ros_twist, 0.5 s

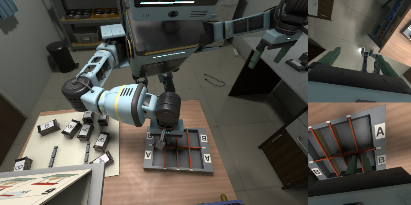R 556 -146 43, 0 0 -100, -34 -94 0, 17. L 449 294 248, 0 0 -100, 0 -100 0, 110. Base. Camera 810 -266 595, -63 19 -76, 29 96 0

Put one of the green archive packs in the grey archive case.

right_twist: {linear: {x: -0.109, y: -0.118, z: 0.086}, angular: {x: 0.00, y: -0.01, z: 0.07}}
right_gripper: {position: 0.055}
left_twist: {linear: {x: 0.000, y: 0.000, z: 0.000}, angular: {x: 0.00, y: 0.00, z: 0.00}}
left_gripper: {position: 0.110}
cmd_vel: {linear: {x: 0.000, y: 0.000}, angular: {z: 0.000}}
